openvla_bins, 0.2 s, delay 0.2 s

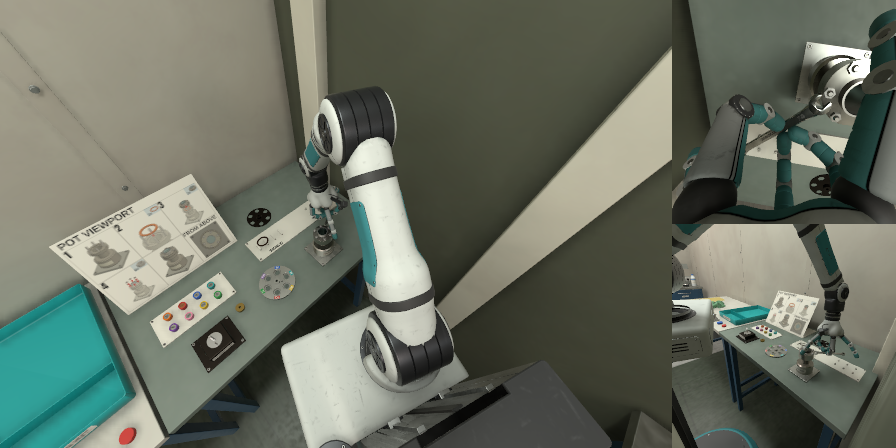R -33 -36 985, 14 59 79, -99 6 14, 8, tips 0 -12 132, 110 -36 130, 7 9 131, -7 10 131, -110 -36 130. Camera 885, 0 -60 -80

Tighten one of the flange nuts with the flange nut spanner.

129 130 126 128 129 129 0 128 128 128 128 128 128 128 128 128 128 128 128 128 128 128
